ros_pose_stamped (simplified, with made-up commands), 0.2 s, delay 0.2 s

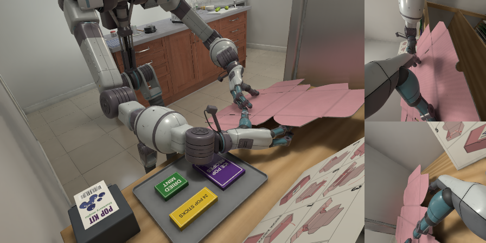R 806 -4 945, -27 95 -13, 95 25 -18, 119, tips 21 -14 152, 30 130 154, 6 130 154. L 652 164 890, 75 19 -63, -37 91 -17, 119, tips 22 39 134, 30 -156 135, 6 -156 136. Base. Camera 1120 -558 1363, -68 49 -54, 65 75 -14
right_pose: {position: {x: 0.8063, y: -0.0044, z: 0.9452}, orientation: {x: -0.504, y: -0.556, z: -0.349, w: 0.561}}
right_gripper: {position: 0.1190}
right_thumb: {thumb_x: 0.0213, thumb_y: -0.0139, thumb_z: 0.1518}
right_index: {index_x: 0.0300, index_y: 0.1297, index_z: 0.1535}
right_middle: {middle_x: 0.0060, middle_y: 0.1303, middle_z: 0.1543}
left_pose: {position: {x: 0.6522, y: 0.1640, z: 0.8903}, orientation: {x: -0.206, y: 0.879, z: 0.006, w: 0.430}}
left_gripper: {position: 0.1190}
left_thumb: {thumb_x: 0.0218, thumb_y: 0.0392, thumb_z: 0.1335}
left_index: {index_x: 0.0301, index_y: -0.1557, index_z: 0.1348}
left_middle: {middle_x: 0.0058, middle_y: -0.1560, middle_z: 0.1355}
base: {forward: 0.0000, left: 0.0000, turn_left: 0.000}

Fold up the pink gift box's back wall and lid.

right_pose: {position: {x: 0.8098, y: 0.0194, z: 0.9497}, orientation: {x: -0.504, y: -0.556, z: -0.350, w: 0.561}}
right_thumb: {thumb_x: 0.0213, thumb_y: -0.0134, thumb_z: 0.1516}
right_index: {index_x: 0.0299, index_y: 0.1298, index_z: 0.1539}
right_middle: {middle_x: 0.0060, middle_y: 0.1304, middle_z: 0.1543}
left_pose: {position: {x: 0.6556, y: 0.1654, z: 0.8852}, orientation: {x: -0.169, y: 0.881, z: 0.042, w: 0.439}}
left_thumb: {thumb_x: 0.0223, thumb_y: 0.0381, thumb_z: 0.1336}
left_index: {index_x: 0.0302, index_y: -0.1555, index_z: 0.1349}
left_middle: {middle_x: 0.0058, middle_y: -0.1560, middle_z: 0.1356}
base: {forward: 0.0000, left: -0.0001, turn_left: 0.000}
